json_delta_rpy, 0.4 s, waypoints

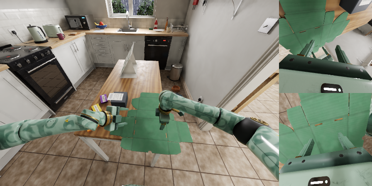R 475 -98 63, 0 -1 -100, -100 0 0, 80. L 445 116 136, 56 -50 -66, 76 0 64, 70. Base. Camera 158 8 596, 73 7 -68, 10 -100 0

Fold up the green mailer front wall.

{"right": {"position": {"x": -0.3, "y": -0.2, "z": 0.1}, "rotation": {"roll": 0.0, "pitch": -0.1, "yaw": 0.1}}, "left": {"position": {"x": -119.7, "y": -84.9, "z": -56.8}, "rotation": {"roll": 0.0, "pitch": 0.1, "yaw": 0.4}}, "base": {"forward": 0.0, "left": -0.1, "turn_left": 0.0}}
